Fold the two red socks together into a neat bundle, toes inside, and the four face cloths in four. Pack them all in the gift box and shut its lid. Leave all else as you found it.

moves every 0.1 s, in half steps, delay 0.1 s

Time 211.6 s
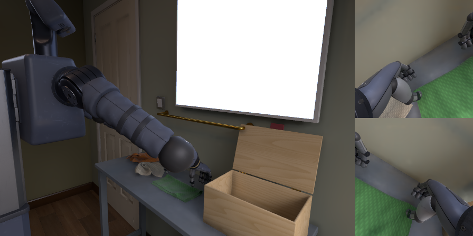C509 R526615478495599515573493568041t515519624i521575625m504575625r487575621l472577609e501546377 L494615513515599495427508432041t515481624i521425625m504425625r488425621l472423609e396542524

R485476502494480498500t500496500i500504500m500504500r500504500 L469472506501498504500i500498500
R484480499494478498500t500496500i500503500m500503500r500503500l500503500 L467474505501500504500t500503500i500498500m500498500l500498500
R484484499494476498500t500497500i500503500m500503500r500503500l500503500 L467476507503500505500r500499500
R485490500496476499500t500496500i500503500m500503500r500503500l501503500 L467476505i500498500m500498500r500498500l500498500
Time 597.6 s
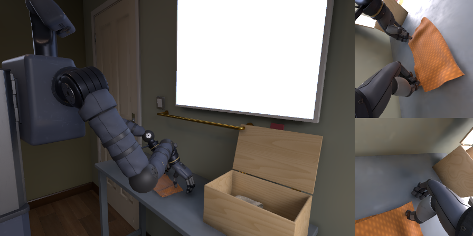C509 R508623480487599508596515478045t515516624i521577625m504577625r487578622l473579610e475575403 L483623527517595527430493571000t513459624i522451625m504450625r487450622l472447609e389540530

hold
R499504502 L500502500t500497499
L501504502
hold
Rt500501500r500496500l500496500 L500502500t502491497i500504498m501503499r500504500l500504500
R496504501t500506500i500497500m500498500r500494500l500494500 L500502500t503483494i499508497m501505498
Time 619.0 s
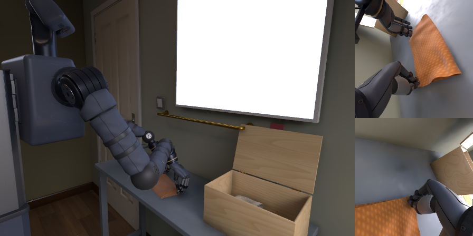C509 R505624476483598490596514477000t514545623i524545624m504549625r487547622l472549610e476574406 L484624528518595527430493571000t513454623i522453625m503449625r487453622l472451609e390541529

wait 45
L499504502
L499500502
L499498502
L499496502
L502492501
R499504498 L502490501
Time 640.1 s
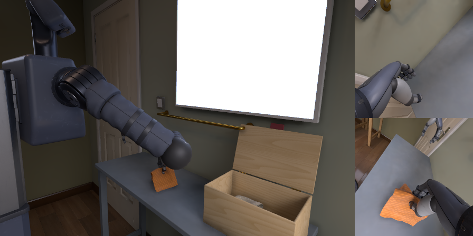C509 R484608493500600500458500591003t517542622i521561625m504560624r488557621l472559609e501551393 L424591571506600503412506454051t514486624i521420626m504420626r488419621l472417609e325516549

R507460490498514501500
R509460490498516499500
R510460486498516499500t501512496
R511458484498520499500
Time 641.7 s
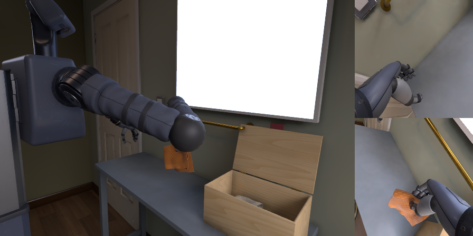C509 R503570469496599487528514595003t515541622i521560625m504560625r488556622l473557609e508530374 L424591571506600503412506454051t514486624i521420626m504420626r488419621l472417609e325516549

R544462448493524502500
R547468447493520502500
R549474446493518502500
R550476444495516503500
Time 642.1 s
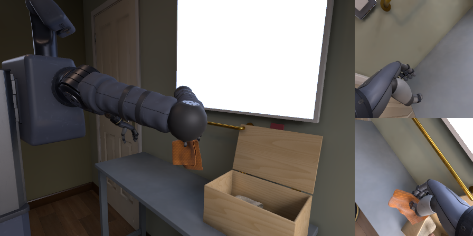C509 R512562458492598483545519587003t515541622i522560625m504560625r488556622l473557609e507520365 L424591571506600503412506454051t514486624i521420626m504420626r488419621l472417609e325516549

R552478442495516503500
R552482442495514503500
R552486442495510503500
R552490444498508501500
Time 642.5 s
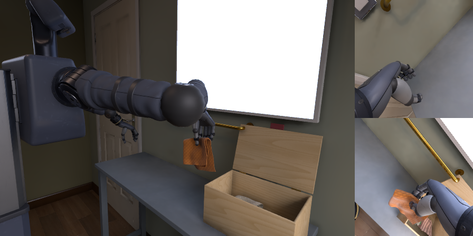C509 R523557445488597480554523581003t515541622i522560625m504560625r488556622l473557609e503510355 L424591571506600503412506454051t514486624i521420626m504420626r488419621l472417609e325516549

R550496444500508500500
R550500444500506500500
R552502444500506500500
R549506448500506500500
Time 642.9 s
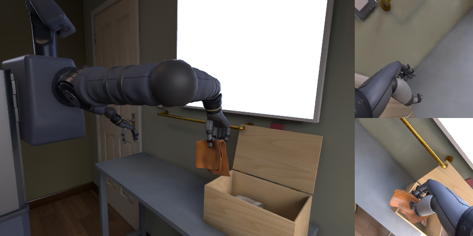C509 R535556432486597480559524577003t515541622i522560625m504560625r488556622l473557609e499499348 L424591571506600503412506454051t514486624i521420626m504420626r488419621l472417609e325516549

R545506453
R539506461499502498500
R528508469
R519510477500502500500
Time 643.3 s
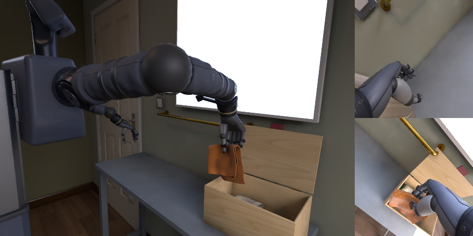C509 R545557422485597481561524575003t515541622i522560625m504560625r488556622l473557609e496494346 L424591571506600503412506454051t514486624i521420626m504420626r488419621l472417609e325516549

R515514486
R511518491
R509522492
R506526493
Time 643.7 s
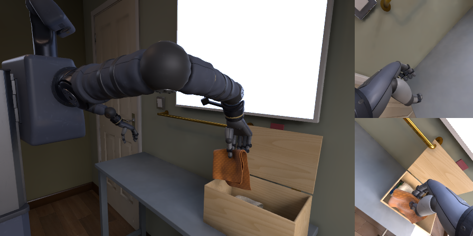C509 R549560418485597481562524575003t515541622i522560625m504560625r488556622l473557609e496493345 L424591571506600503412506454051t514486624i521420626m504420626r488419621l472417609e325516549

R506528495
R506528495
R505530497
R503530497
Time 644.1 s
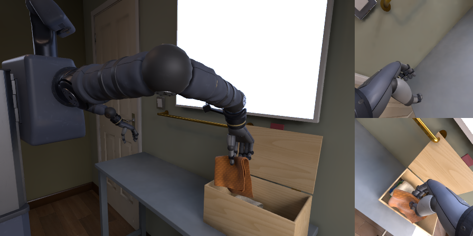C509 R550567417485597481562524575003t515541622i522560625m504560625r488556622l473557609e497495346 L424591571506600503412506454051t514486624i521420626m504420626r488419621l472417609e325516549

R502528499
R502526499
R500522500
R500512500
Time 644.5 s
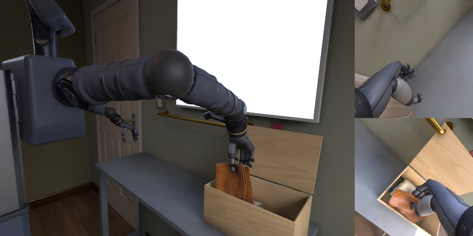C509 R551573417485597481562524575003t515541622i522560625m504560625r488556622l473557609e497497347 L424591571506600503412506454051t514486624i521420626m504420626r488419621l472417609e325516549

R500504500
hold
hold
hold
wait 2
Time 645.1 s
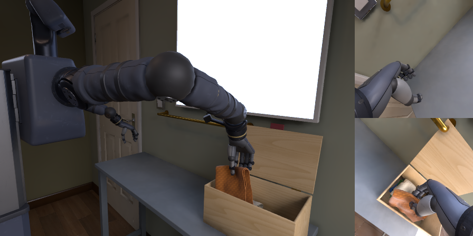C509 R551575417485597481562524575003t515541622i522560625m504560625r488556622l473557609e498497347 L424591571506600503412506454051t514486624i521420626m504420626r488419621l472417609e325516549

R500498500
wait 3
R500502500
R498506501500498500500
R498510501500496500500
R498512501
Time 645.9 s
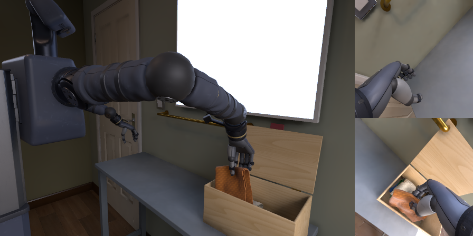C509 R551575417485597480561524576003t515541622i522560625m504560625r488556622l473557609e498497347 L424591571506600503412506454051t514486624i521420626m504420626r488419621l472417609e325516549

R498512501500498500500
R497512503500496500500
R497514503
R498516501502498501500
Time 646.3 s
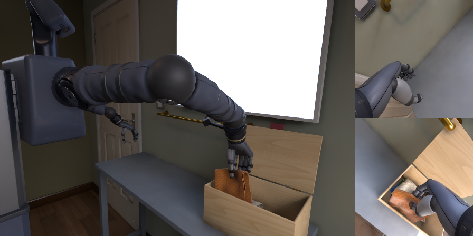C509 R550578417486597480559524577003t515541622i522560625m504560625r488556622l473557609e498499348 L424591571506600503412506454051t514486624i521420626m504420626r488419621l472417609e325516549

R498516501502498501500
R498516501500498500500
R498516501
R498516499
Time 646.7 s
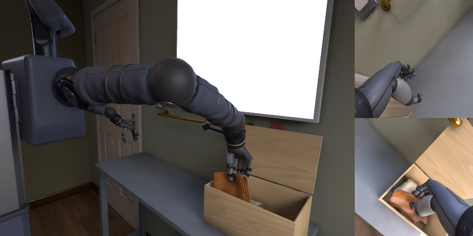C509 R550582418486597481558524578003t515541622i522560625m504560625r488556622l473557609e499500348 L424591571506600503412506454051t514486624i521420626m504420626r488419621l472417609e325516549

R500518500
R499520502
R498520501
R500520500
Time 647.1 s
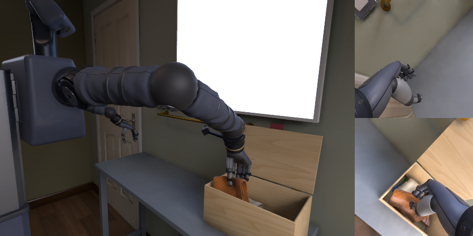C509 R549586418486597481558524578003t515541622i522560625m504560625r488556622l473557609e499502349 L424591571506600503412506454051t514486624i521420626m504420626r488419621l472417609e325516549

R500520500
R499520502500498500500
R503520503
R508518507
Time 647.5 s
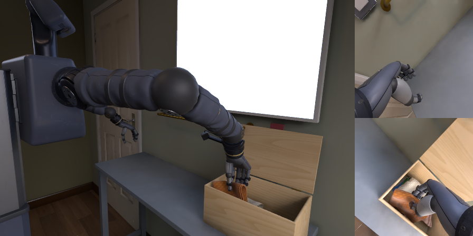C509 R550591418486597480557524579003t515541622i522560625m504560625r488556622l473557609e500504350 L424591571506600503412506454051t514486624i521420626m504420626r488419621l472417609e325516549

R510516509
R512514510
R511510512
R511508514500502500500
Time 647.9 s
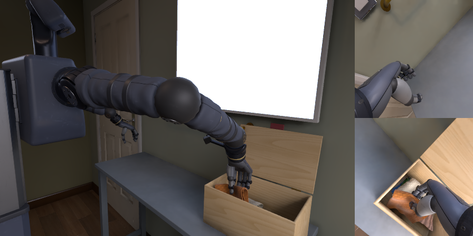C509 R552594420486597480557524578003t515541622i522560625m504560625r488556622l473557609e501509352 L424591571506600503412506454051t514486624i521420626m504420626r488419621l472417609e325516549

R513508514
R515506513498502501500
R514506515
R513506514498502499500
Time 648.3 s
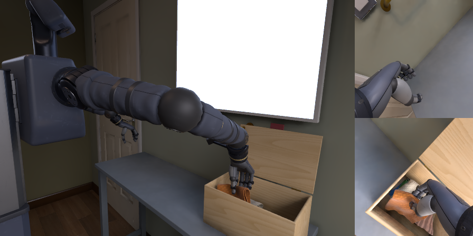C509 R555596424485597480558526577003t515541622i522560625m504560625r488556622l473557609e503515356 L424591571506600503412506454051t514486624i521420626m504420626r488419621l472417609e325516549

R513506514498502499500
R511506512
R511508512498502501500
R511510512
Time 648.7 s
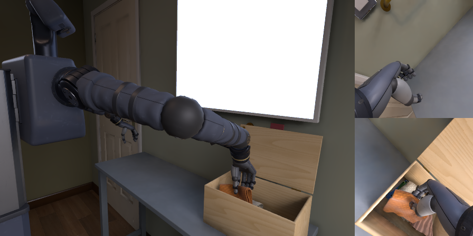C509 R558597426484596479559526577003t515541622i522560625m504560625r488556622l473557609e504518358 L424591571506600503412506454051t514486624i521420626m504420626r488419621l472417609e325516549

R512508510e506506514
R508508509500502500500
R508504509
R508506509
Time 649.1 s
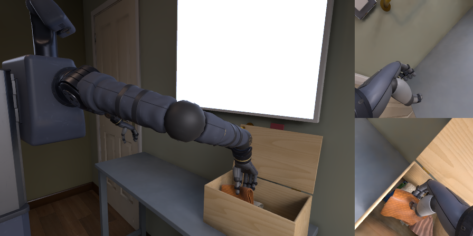C509 R560599428483596478560527576003t515541622i522560625m504560625r488556622l473557609e505521362 L424591571505600503412506454051t514486624i521420626m504420626r488419621l472417609e325516549

R508506507500502500500
R507506506
R507504506500502500500
R505504506
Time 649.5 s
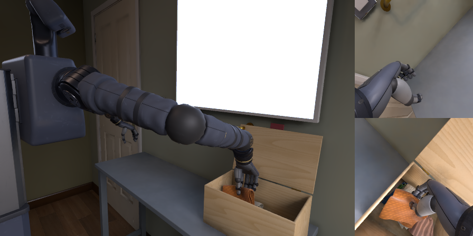C509 R561601430483596479560528575003t515541622i522560625m504560625r488556622l473557609e506523364 L424591571506600503412506454051t514486624i521420626m504420626r488419621l472417609e325516549

R503502503
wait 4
Rt502514495
Rt502512496i499491497m500496498
Rt502511496i499492497
R500500500t502507498i499494498m500497499r500500499l500501500
R500500500502502499500t501497500i499499499m500501499r500505500l499506500
Rt501490501i500503500m500503500r500507500l500507500
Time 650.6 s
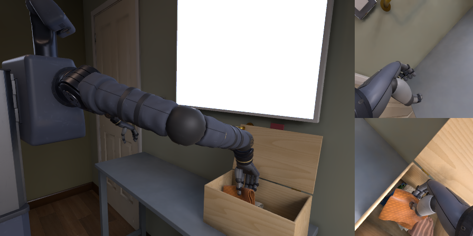C509 R562601430483596479561527575004t514541623i521560625m504560625r488556622l473557609e506524365 L424591571506600503412506454051t514486624i521420626m504420626r488419621l472417609e325516549

Rt500490501m500503500r500507500l500507500
R500498500501500498500t500488502i500507501m500505501r500507500l500507500
Rt500494501i500504501
R498496499t500494500i500505500m500505500r500505500l500506500
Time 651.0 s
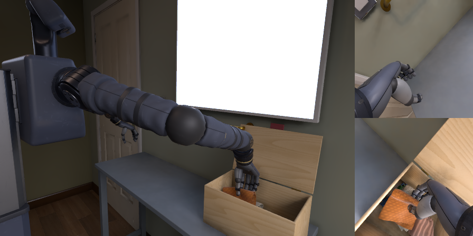C509 R562601430484597480562526574018t515530624i521564625m504563625r488564622l473566609e506524365 L424591571506600503412506454051t514486624i521420626m504420626r488419621l472417609e325516549

R498492499502500499500t500498500i500502500r500502500l500503500
R500488500t500496500i500504500m500504500r500504500l500504500
R500488500i500503500m500503500
R500484500502500499500t500497500i500504500m500503500r500504500l500503500
